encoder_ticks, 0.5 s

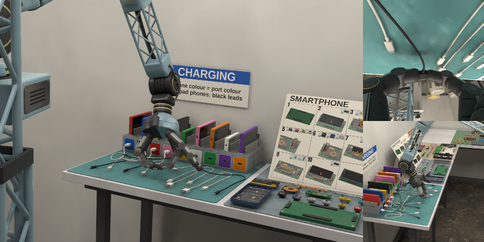R joints 20 60 -9 94 -7 51 79, 553 -316 37, -46 -3 -89, -13 -99 10, 9, tips 0 -18 157, 30 126 156, 0 14 160, -30 126 155. Torso joints 644. Camera -938 -542 495, 97 10 -20, 12 -99 5
2278,2731,1950,3121,1964,2623,2943,9,0,-18,157,30,126,156,0,14,160,-30,126,155,644

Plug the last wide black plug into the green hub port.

2346,2740,1944,3111,2008,2645,2987,0,0,-9,152,30,126,156,0,-1,151,-30,126,155,644
